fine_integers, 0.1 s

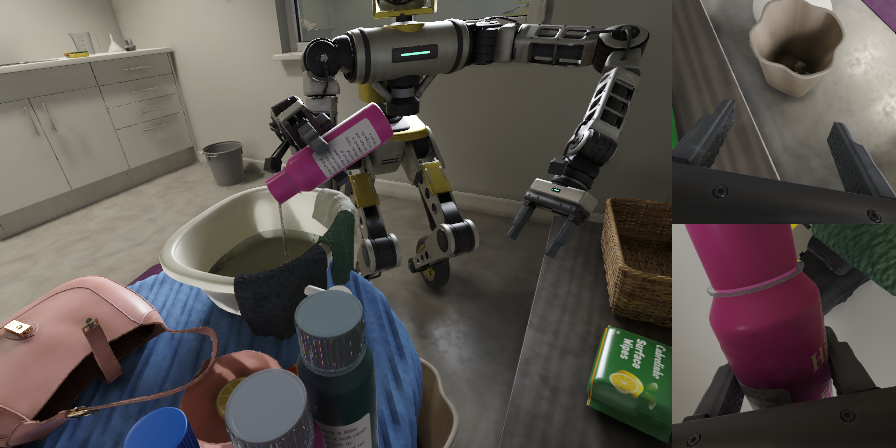R 498 -299 795, 97 17 -16, -22 45 -87, 58. L 489 95 564, 19 -62 -77, -98 -17 -11, 80. Camera 1009 -389 980, -86 15 -49, 22 97 -8
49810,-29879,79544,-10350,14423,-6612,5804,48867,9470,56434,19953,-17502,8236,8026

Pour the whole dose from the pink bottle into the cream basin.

49738,-30715,80309,-9323,14575,-5505,5079,48873,9694,56533,19953,-17491,8220,8026
